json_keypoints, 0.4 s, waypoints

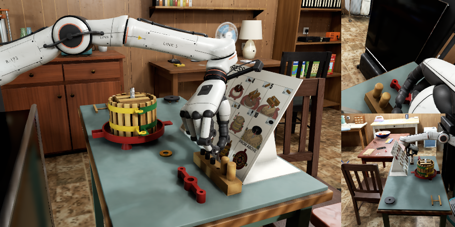R 644 -420 87, 6 -25 -97, -91 -41 5, 1, tips 24 50 154, 26 80 156, 9 63 92, -14 58 83, -31 58 75. Base. Camera 225 -959 414, 44 84 -31, 89 -46 0
{"arm": {"points": [636.4, -389.7, 202.6, 652.9, -415.5, 86.1, 634.1, -423.9, 87.1], "thumb": [24.1, 49.6, 154.4], "index": [26.4, 80.4, 156.3], "middle": [9.3, 62.6, 92.1], "ring": [-13.9, 58.3, 82.6], "little": [-30.7, 58.4, 74.6]}, "base": [0.0, 0.0, 0.000]}

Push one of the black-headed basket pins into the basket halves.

{"arm": {"points": [623.4, -313.9, 264.0, 639.2, -339.8, 147.5, 621.0, -348.0, 148.5], "thumb": [25.2, 52.7, 152.6], "index": [26.9, 76.9, 154.7], "middle": [9.3, 62.8, 91.8], "ring": [-14.7, 59.5, 81.6], "little": [-29.7, 57.7, 75.0]}, "base": [0.1, 0.1, 0.000]}
